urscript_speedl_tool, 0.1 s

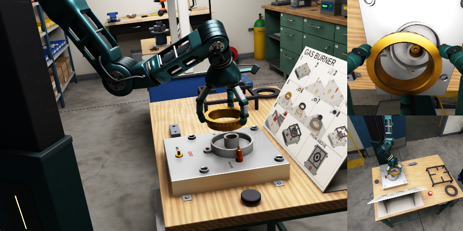R 106 377 904, 0 100 0, -38 0 -92, 113, tips 0 -66 153, 56 32 153, -56 32 153. Base. Camera 523, -4 37 93, 99 11 0

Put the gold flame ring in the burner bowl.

speedl(in_tool([0.039, 0.032, 0.108, 0.00, 0.00, 0.00]), a=5)
rq_move(86)
set_thumb([0.000, 0.000, 0.000])
set_index([0.000, 0.000, 0.000])
set_middle([0.000, 0.000, 0.000])
set_base([0.000, 0.000, 0.00])
